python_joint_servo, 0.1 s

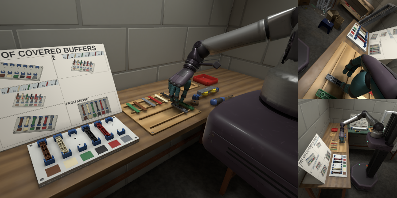R joints 65 81 64 90 -38 62 -96, 475 -90 53, 0 1 -100, -12 99 1, 21, tips 15 29 124, 24 65 126, 7 65 125, -10 40 66, -21 39 60. Torso joints 749. Base. Camera -33 405 398, 74 -50 -45, -53 -85 6
arm.servo_j([1.138, 1.417, 1.125, 1.573, -0.668, 1.076, -1.675])
arm.gripper.move(0.021)
arm.move_thumb(0.015, 0.029, 0.124)
arm.move_index(0.024, 0.065, 0.126)
arm.move_middle(0.007, 0.065, 0.125)
arm.move_ring(-0.010, 0.040, 0.066)
arm.move_little(-0.021, 0.039, 0.060)
torso.move(0.749)
base.move(0.000, 0.000, 0.000)

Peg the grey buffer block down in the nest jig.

arm.servo_j([1.138, 1.429, 1.111, 1.544, -0.672, 1.091, -1.696])
arm.gripper.move(0.022)
arm.move_thumb(0.014, 0.029, 0.124)
arm.move_little(-0.021, 0.039, 0.059)
